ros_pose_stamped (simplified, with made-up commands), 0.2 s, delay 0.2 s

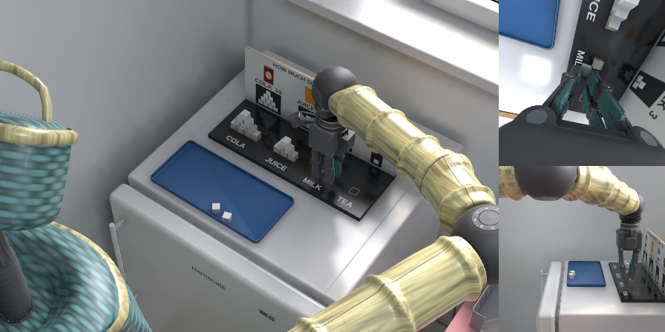R 783 -29 915, -1 0 -100, 100 -2 -1, 16. Base. Camera -217 -559 2236, 53 38 -76, 59 -81 0
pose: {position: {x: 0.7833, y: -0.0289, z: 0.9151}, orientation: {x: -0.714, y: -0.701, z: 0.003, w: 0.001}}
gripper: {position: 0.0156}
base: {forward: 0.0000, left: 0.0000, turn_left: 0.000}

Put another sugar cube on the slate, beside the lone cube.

pose: {position: {x: 0.8046, y: -0.0362, z: 0.9120}, orientation: {x: -0.711, y: -0.704, z: -0.001, w: -0.001}}
gripper: {position: 0.0138}
base: {forward: 0.0002, left: 0.0000, turn_left: 0.000}
